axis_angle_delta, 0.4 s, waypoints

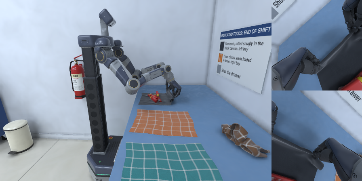R 592 -95 882, -17 6 -98, 98 7 -17, 0, tips 17 49 124, 23 57 127, 4 48 126, -12 47 122, -28 49 110. L 570 96 873, -17 -6 -98, -98 7 16, 0, tips 15 -39 125, 22 -51 126, 4 -50 126, -13 -47 121, -27 -49 109. Base. Camera 420 -1226 1282, -12 95 -30, 99 11 -4

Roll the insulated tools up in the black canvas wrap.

right position: 1.9 0.1 -3.0; rotation: -0.07 1.00 0.01 5.0; thumb: 0.2 3.0 -1.5; index: -0.3 -2.5 -1.0; middle: 0.1 -1.0 -0.6; ring: 0.0 0.0 0.0; little: 0.0 0.0 0.0
left position: 1.5 -0.1 -2.4; rotation: 0.11 0.99 -0.01 5.1; thumb: 0.1 -1.8 -0.7; index: -0.2 1.1 -0.4; middle: 0.1 0.5 -0.2; ring: 0.0 -0.1 0.0; little: 0.0 0.0 0.0
base: 0.0 0.0 0.0
